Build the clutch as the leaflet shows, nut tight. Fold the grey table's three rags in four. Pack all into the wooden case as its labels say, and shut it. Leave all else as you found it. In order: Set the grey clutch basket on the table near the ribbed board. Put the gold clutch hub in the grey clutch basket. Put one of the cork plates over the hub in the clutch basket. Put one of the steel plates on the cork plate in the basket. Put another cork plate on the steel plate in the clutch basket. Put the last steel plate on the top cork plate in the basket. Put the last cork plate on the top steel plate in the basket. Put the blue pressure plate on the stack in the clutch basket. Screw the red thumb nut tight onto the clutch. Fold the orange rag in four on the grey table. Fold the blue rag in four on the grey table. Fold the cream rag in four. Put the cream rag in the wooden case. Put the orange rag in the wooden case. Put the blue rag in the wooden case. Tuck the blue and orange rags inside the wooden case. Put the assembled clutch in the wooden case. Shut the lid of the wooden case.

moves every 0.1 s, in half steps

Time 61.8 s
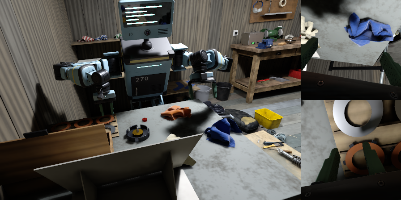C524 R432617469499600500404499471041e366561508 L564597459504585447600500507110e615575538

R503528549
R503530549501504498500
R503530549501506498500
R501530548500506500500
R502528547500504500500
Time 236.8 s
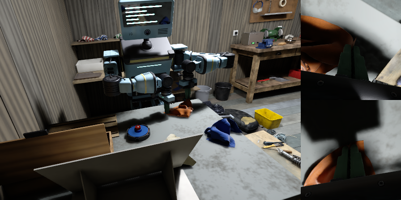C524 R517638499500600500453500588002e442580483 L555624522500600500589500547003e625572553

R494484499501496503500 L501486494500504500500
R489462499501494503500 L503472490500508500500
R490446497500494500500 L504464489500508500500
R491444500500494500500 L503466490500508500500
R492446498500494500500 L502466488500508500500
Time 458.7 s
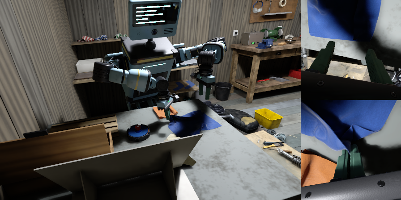C524 R517634474515599496449504414002e436556471 L570604480500600500473500596055e606546547

L502504501498500499476
L500522509
L501542519500498500500
L501552523
L503552524500498500500
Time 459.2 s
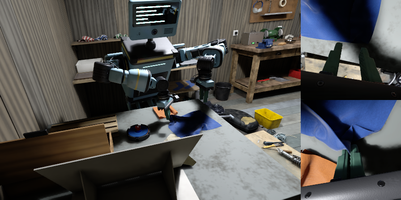C524 R517634474515599496449504414002e436556471 L570613484500600500472500596031e609550549

L501552523500498500500
L500552525500498500500
L501550523500498500500e511514508
L502548522500498500500
L500530513
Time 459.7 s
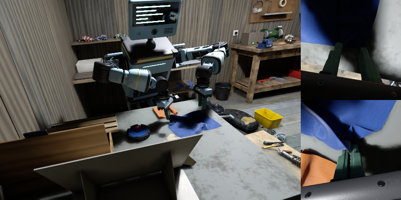C524 R517634474515599496449504414002e436556471 L570626490500600500470500596031e613554551

hold
hold
hold
L500512500
L498526499
L498534499500498500500
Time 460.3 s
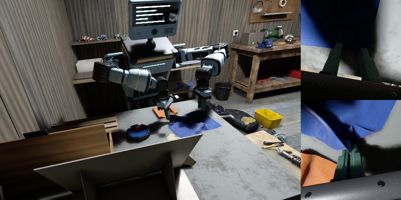C524 R517634474515599496449504414002e436556471 L570629490500600500470500596031e613557551

L498532499
L498532499
L498530499
L498518499
hold
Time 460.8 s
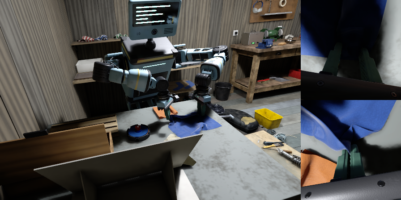C524 R517634474515599496449504414002e436556471 L569637490500600500470500595031e612561550

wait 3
L500504500
L500506500
L500508500
L500508500502500501493
hold
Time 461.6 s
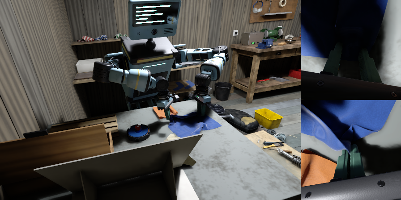C524 R517634474515599496449504414002e436556471 L569637490500600500470501595030e612561549

hold
hold
L502506501500500500493
hold
hold
hold
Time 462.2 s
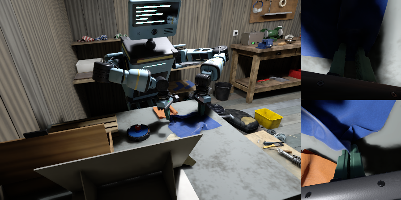C524 R517634474515599496449504414002e436556471 L569637490500600500469500595018e612561549

L500508500500500500493
hold
L501508503500500500494
L501506503502500501494
hold
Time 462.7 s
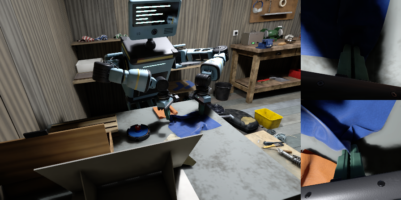C524 R517634474515599496449504414002e436556471 L569637490500600499469501595003e613561550

L499508502
hold
hold
hold
hold
hold
hold
hold
L499506502
hold
hold
hold
L501508503
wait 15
L499506502
hold
L499508502
hold
hold
hold
hold
hold
hold
hold
hold
hold
hold
L501506503
hold
L499508502
hold
hold
hold
hold
hold
hold
L501506503
hold
hold
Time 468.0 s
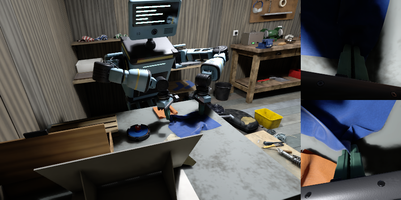C524 R517634474515599496449504414002e436556471 L569637489500600500469500595003e613561550

L499508502
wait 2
L499494502
L501486503501502498500
L501480503
L499476502
L499474502
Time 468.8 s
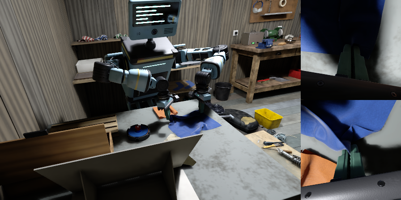C524 R517634474515599496449504414002e436556471 L569634490501600500470500595003e613559550

L500478500
L500486500
hold
hold
hold
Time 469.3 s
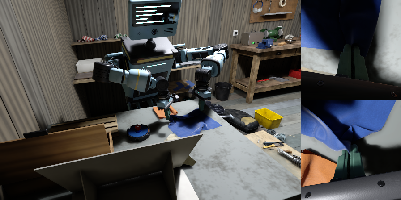C524 R517634474515599496449504414002e436556471 L569630490501600500470500595003e613558551

R503474495498500499500 L503482495496502500500
R505446491495502497500 L507464488492502498500
R508432490495502497500 L508454486489500496500
R508436490494500499500 L508456486489500496500
R507436488494500499500 L509456484488500498500
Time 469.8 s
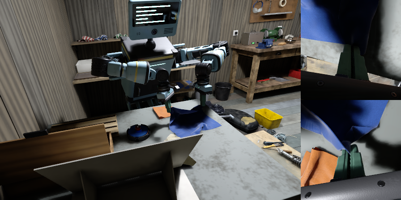C524 R519619472517598491448501414002e434550472 L571620487503600492471509595003e614554553

R507436488495500497500 L509456484489500499500
R507434488495502497500e499464511 L508454486490500497500e498472508
R507436488494502499500e500462512 L509454484489500496500
R511436479492502498500 L512448474487500495500
R517436468489502496500 L516444466487500495500
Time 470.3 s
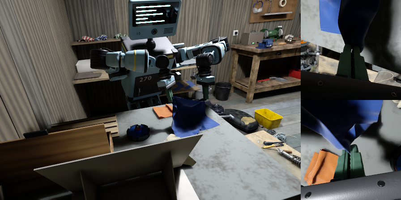C524 R521602467519597485447497415002e434542475 L574607482506598481471520594003e614547555

R518436462487502495500 L517440461487500495500
R518434462487500495500 L515440460486500497500
R517436461486502497500 L517440461486500497500
R517434461486502497500 L518438459487500495500
R517434461487502495500 L518438459487500495500
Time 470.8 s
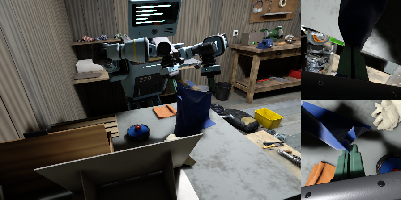C524 R526584457522594472446488417002e437535478 L578590471510595469472532590003e611542555

R518436462487502495500e515472515 L517438461486500497500
R517436461487502495500 L517438461486500497500e487476500
R519438460486502497500 L518444459487500495500
R519460456486502497500 L518462455485500494500
R520486451485502494500 L521486450485500494500
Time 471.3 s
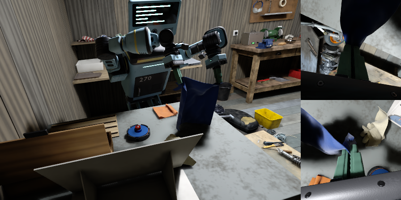C524 R531570446525589461444480420002e441530481 L583577460513589457474545585003e607537553

R522498448485502494500 L524498447484500496500
R522498448485502494500 L522500448484500496500
R521496450484502496500 L521498450485500494500
R521496450484502496500 L521496450487500495500
R522498448485502494500 L519498449486500497500
